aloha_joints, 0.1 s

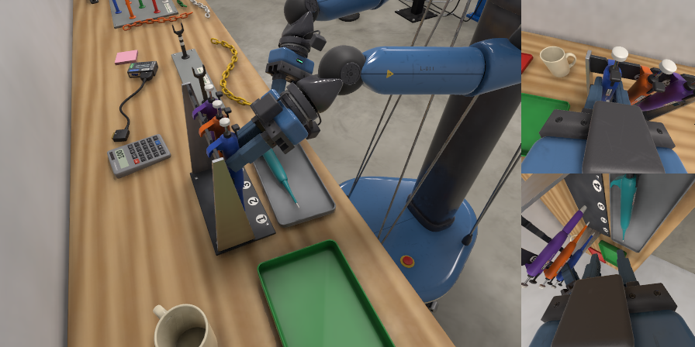R joints -13 -10 106 33 -58 80, 468 -17 149, 47 59 -65, -79 -5 -61, 33. L joints -15 -1 99 -23 -39 26, 619 129 209, 89 2 -45, 2 -100 0, 23. Torso joints 801. Base. Camera 687 537 607, -18 -65 -74, -93 35 -8
[-0.261, -0.014, 1.727, -0.410, -0.672, 0.456, 0.25, -0.235, -0.183, 1.850, 0.578, -1.008, 1.394, 0.35, 0.801, 0.000, 0.000, 0.000]

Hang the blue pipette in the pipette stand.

[-0.258, -0.014, 1.726, -0.408, -0.670, 0.454, 0.45, -0.236, -0.183, 1.850, 0.577, -1.008, 1.395, 0.35, 0.801, 0.000, 0.000, 0.000]
